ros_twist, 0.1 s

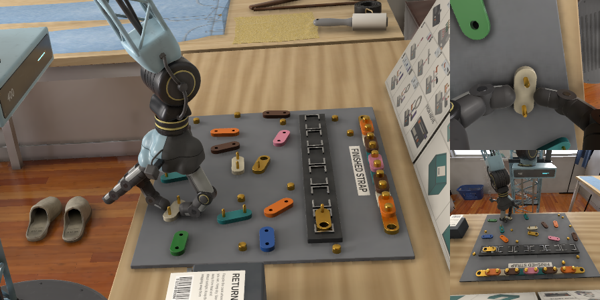R 478 -147 775, -10 4 -99, -94 32 11, 21, tips 0 -23 158, 30 124 157, 0 20 161, -30 125 157. Camera 714 -1305 1512, -10 88 -47, 99 6 -9

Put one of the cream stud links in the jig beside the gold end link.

twist: {linear: {x: 0.000, y: 0.000, z: 0.000}, angular: {x: 0.00, y: 0.00, z: 0.00}}
gripper: {position: 0.004}
thumb: {thumb_x: 0.000, thumb_y: 0.000, thumb_z: 0.000}
index: {index_x: 0.000, index_y: -0.030, index_z: 0.020}
middle: {middle_x: 0.000, middle_y: 0.000, middle_z: 0.000}
ring: {ring_x: 0.000, ring_y: -0.011, ring_z: 0.011}
